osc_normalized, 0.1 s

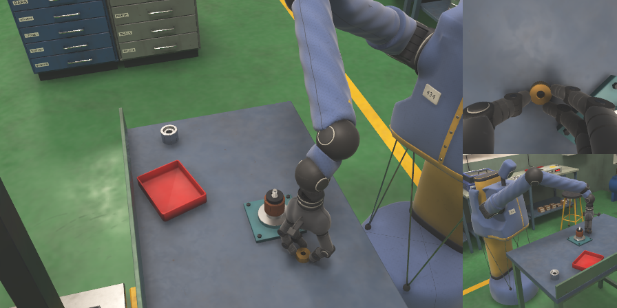R 807 113 883, 0 -1 -100, 27 -96 1, 24, tips 0 -26 175, 15 26 178, -15 15 176. Base. Camera 1359 667 1886, -40 -64 -66, -82 57 -5

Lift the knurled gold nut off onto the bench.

[-0.004, 0.001, 0.004, 0.000, 0.000, 0.000, 0.68, 0.000, -0.014, 0.000, 0.000, 0.014, 0.000, 0.000, 0.013, -0.006, 0.000, 0.000, 0.000]
